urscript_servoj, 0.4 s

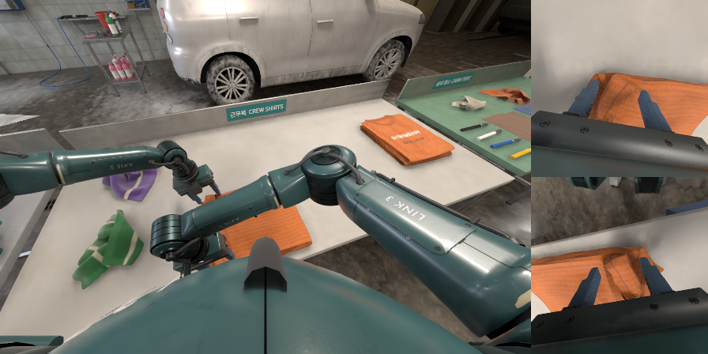R joints 74 -19 -110 85 -105 89 90, 270 124 871, 9 -22 -97, -31 92 -24, 62. L joints 78 46 -104 92 -93 56 -116, 488 199 871, 7 -22 -97, 30 -92 23, 62. Torso joints 465. Base. Head 0 48. Camera 108 0 1391, 67 0 -74, 0 -100 0
servoj([1.2997, -0.3336, -1.9120, 1.4807, -1.8242, 1.5453, 1.5701]) # right
rq_move(112) # right
servoj([1.3636, 0.8022, -1.8111, 1.5972, -1.6272, 0.9763, -2.0323]) # left
rq_move(112) # left
set_torso([0.465])
set_base([0.000, 0.000, 0.0000])
set_head([-0.0002, 0.8366])

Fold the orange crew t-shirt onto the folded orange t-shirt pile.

servoj([1.2907, -0.1554, -1.8596, 1.6462, -1.8802, 1.3804, 1.5521]) # right
rq_move(79) # right
servoj([1.4184, 0.6579, -1.8578, 1.5403, -1.6914, 1.1730, -1.8935]) # left
rq_move(79) # left
set_head([-0.0028, 0.8359])
